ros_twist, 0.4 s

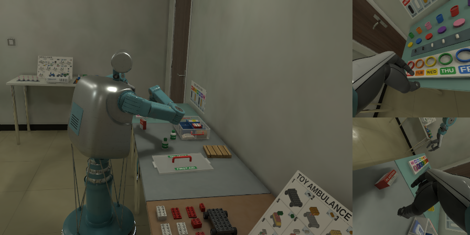R 456 135 894, 24 -5 -97, 18 98 0, 48, tips 15 3 124, 15 90 126, 7 44 75. L 544 656 892, 1 0 -100, -98 -21 0, 12, tips 15 -28 124, 15 -66 126, 6 -43 74. Base. Camera -552 -1494 1482, 57 76 -30, 81 -58 7

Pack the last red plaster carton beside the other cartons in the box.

right_twist: {linear: {x: -0.112, y: 0.100, z: 0.000}, angular: {x: 0.01, y: 0.08, z: 0.10}}
right_gripper: {position: 0.049}
right_thumb: {thumb_x: 0.000, thumb_y: 0.000, thumb_z: 0.000}
right_index: {index_x: 0.000, index_y: 0.000, index_z: 0.000}
right_middle: {middle_x: 0.000, middle_y: 0.000, middle_z: 0.000}
left_twist: {linear: {x: 0.000, y: 0.000, z: 0.000}, angular: {x: 0.00, y: 0.00, z: 0.00}}
left_gripper: {position: 0.012}
left_thumb: {thumb_x: 0.000, thumb_y: 0.000, thumb_z: 0.000}
left_index: {index_x: 0.000, index_y: 0.000, index_z: 0.000}
left_middle: {middle_x: 0.000, middle_y: 0.000, middle_z: 0.000}
cmd_vel: {linear: {x: 0.000, y: 0.000}, angular: {z: 0.000}}
